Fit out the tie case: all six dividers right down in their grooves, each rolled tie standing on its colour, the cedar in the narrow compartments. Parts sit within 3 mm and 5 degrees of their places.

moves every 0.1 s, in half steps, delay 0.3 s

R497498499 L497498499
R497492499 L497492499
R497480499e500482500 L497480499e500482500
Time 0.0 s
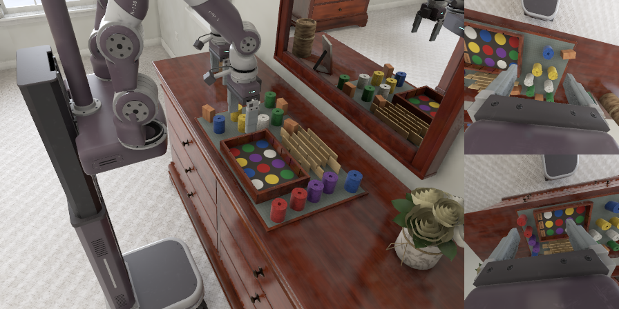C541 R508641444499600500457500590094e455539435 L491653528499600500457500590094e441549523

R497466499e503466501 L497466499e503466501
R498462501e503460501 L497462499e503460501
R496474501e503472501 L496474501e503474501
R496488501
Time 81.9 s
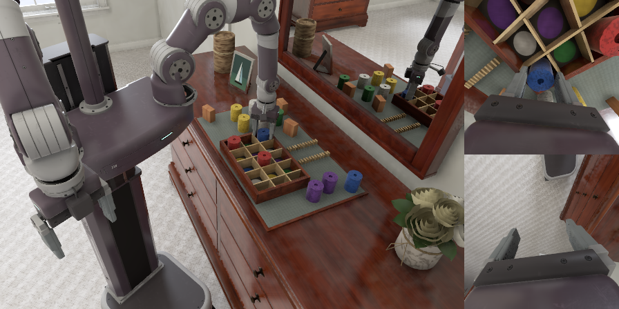C541 R435634344499600501565500576094e406532388 L533706512500600500406500535055e518581504

L500456500
L499418506500498500500
L501424540501494502500
L501460579501488502500
L506486603501484502500
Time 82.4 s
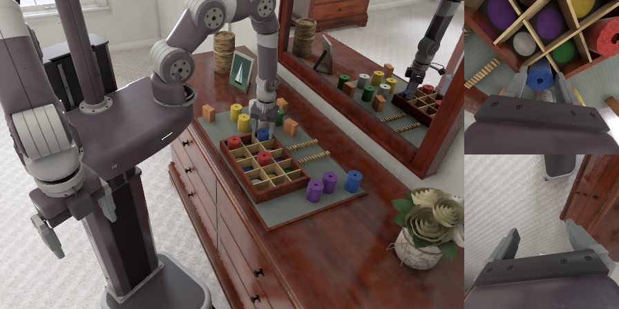C541 R435634344499600501565500576094e406533388 L533703512500600500406500535055e517578504

L507500602498484501506
L505514581497488499500
L503524554500492500505
L499528527502494499500
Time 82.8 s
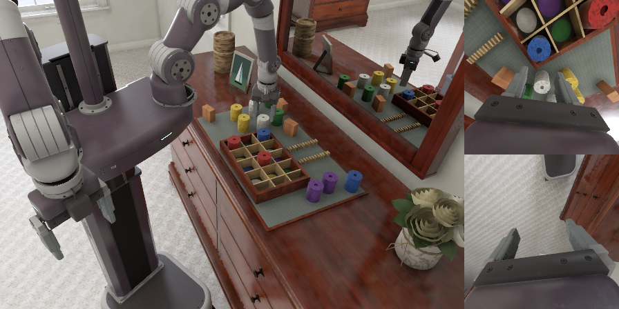C541 R434634344499600501565500576094e406533388 L534693525500600500404500528055e511571509

L498526508
L498516501502500499500
hold
hold
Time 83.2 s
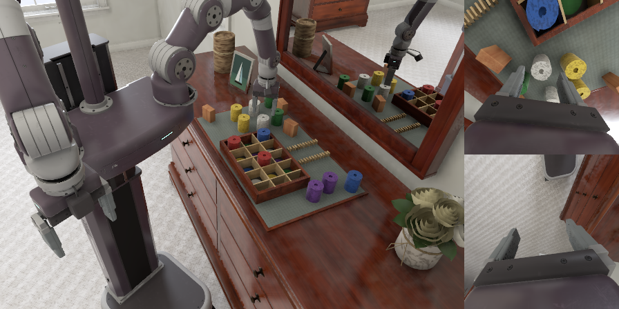C541 R435634344499600501565500576094e406532388 L535697537499600499402500522066e511578517

hold
hold
hold
L499514498
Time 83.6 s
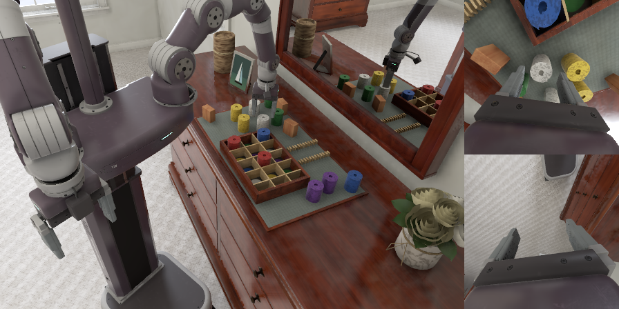C541 R435634344499600501565500576094e406532388 L535699538500600499402500522066e511580518

L500530500
L500536500
L499532498
L498520497
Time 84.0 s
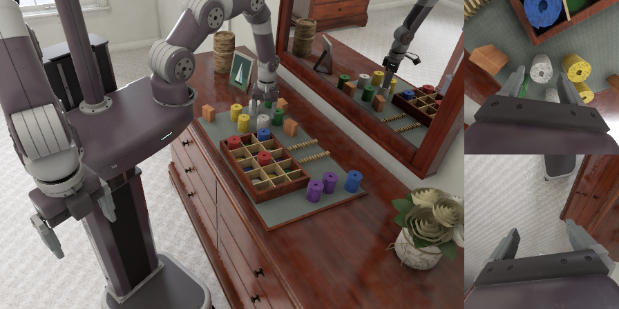C541 R435634344499600501565500576094e406532388 L535702538500600499402500522066e511581518

hold
hold
L497498499500500500478
hold
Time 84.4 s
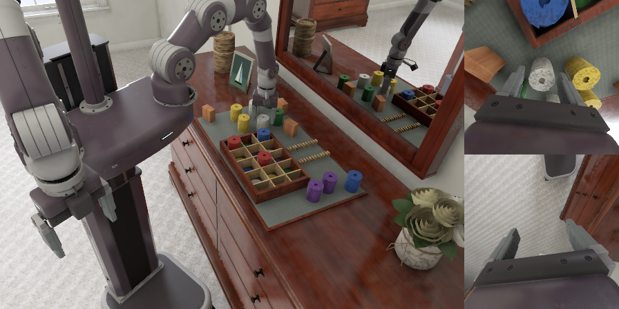C541 R435634344499600501565500576094e406532388 L535707538500600499402500522066e513587519

hold
hold
hold
hold
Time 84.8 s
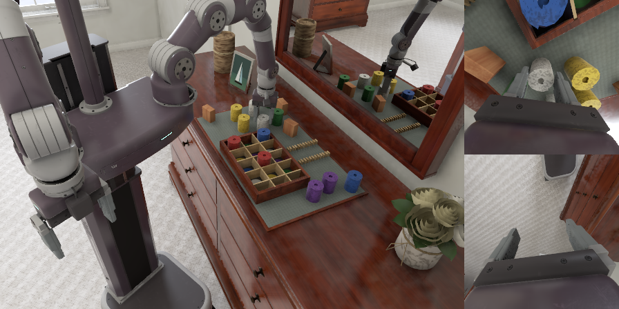C541 R435634344499600501565500576094e406532388 L535707538500600499402500522051e513587519

L499480498500500500490
L499458498
L499422498
L498398489
L503406452500504500500
L507438408498508501500
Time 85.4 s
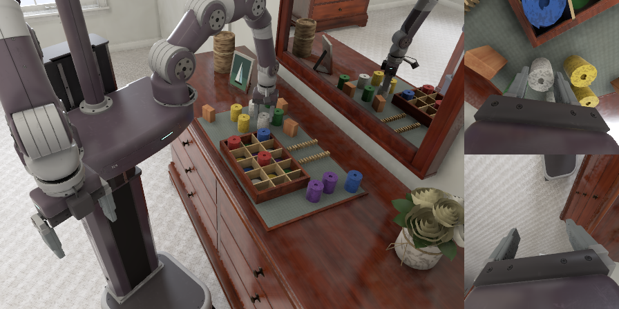C541 R435634344499600501565500576094e406532388 L535704538500600499402500522051e512583518

L511470378497512499500
L513490367497514499500
L513500372498514501500
L510502384498512501500
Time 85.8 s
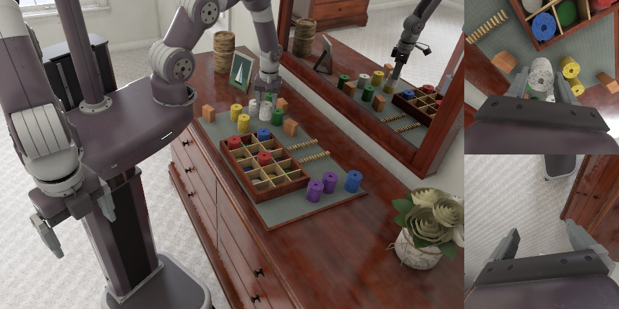C541 R434634344499600501565500576094e406533388 L536687529500600500403500524051e509568509

L506510418
L501516453498504501500
L499512481
L498504494
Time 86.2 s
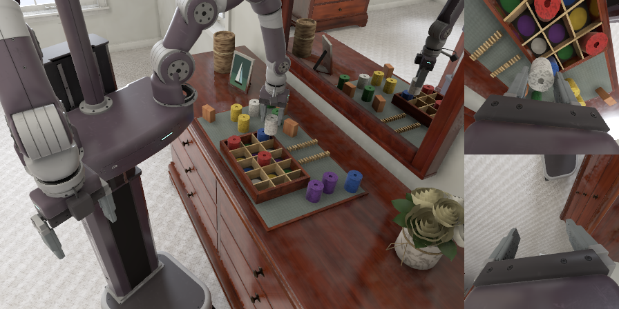C541 R435634344499600501565500576094e406532388 L539686503500600500406500533051e514564494

hold
hold
L497498499
hold
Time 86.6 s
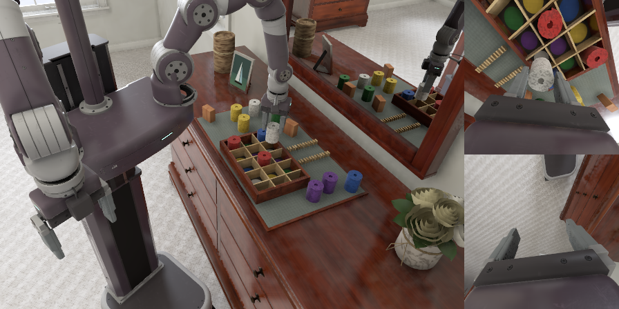C541 R435634344499600501565500576094e406532388 L539688497499600499406499535051e516566490

hold
L497512499
L497528502
L497548502501500497500
L498558501
L497558499
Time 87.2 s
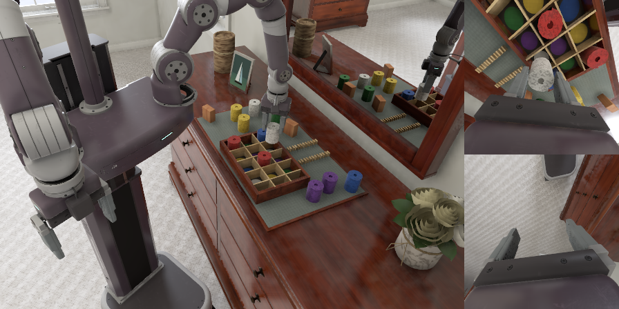C541 R435634344499600501565500576094e406532388 L539689497499600499406499535051e517566490

L497548499500500500500
L497532499
L499516498
hold
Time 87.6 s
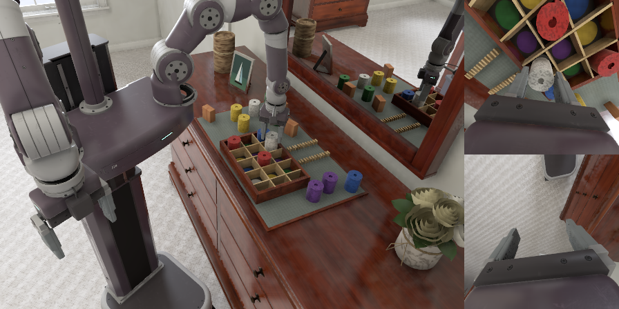C541 R435634344499600501565500576094e406532388 L539700498500600499406500535051e521576492

L497500499500500500510
L497500499500500500504
hold
hold
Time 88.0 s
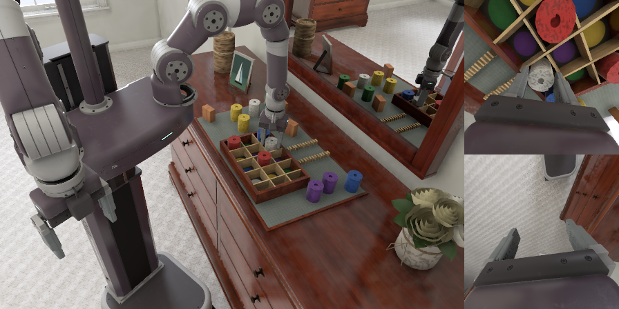C541 R435634344499600501565500576094e406532388 L539705498499600499406500535051e523580493

hold
hold
L497454499
L500416507
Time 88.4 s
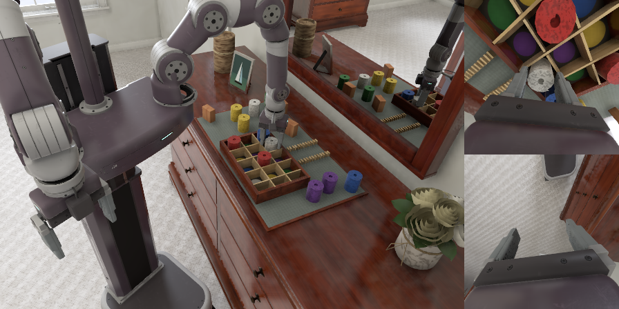C541 R435634344499600501565500576094e406532388 L539706498499600499406500535055e523581493

L508426543499502498500
L515462582
L522486609
L526496618501502502504
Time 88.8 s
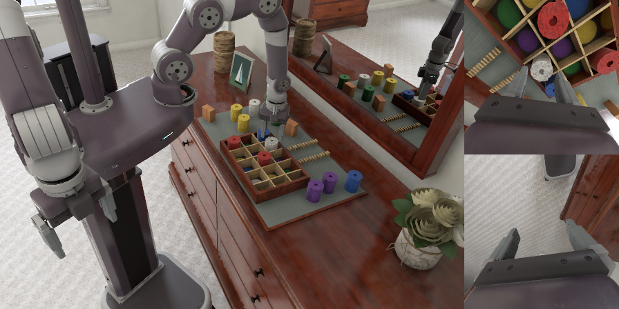C541 R435634344499600501565500576094e406532388 L540695499500600499406500535055e520573492

L527500620503504501500
L526498618503504501504
L523498615
L522500609503502501503
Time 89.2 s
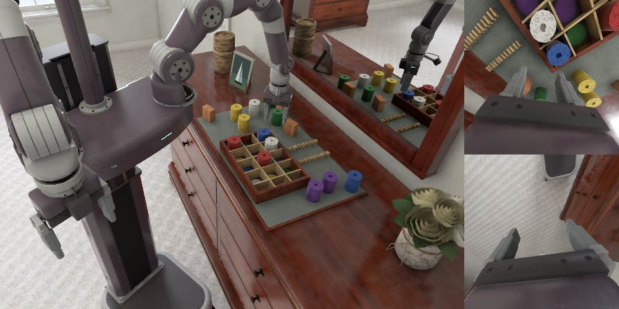C541 R435634344499600501565500576094e406532388 L545693521500600498407500536059e516573504

L516510586
L510522561
L507530534
L503530515
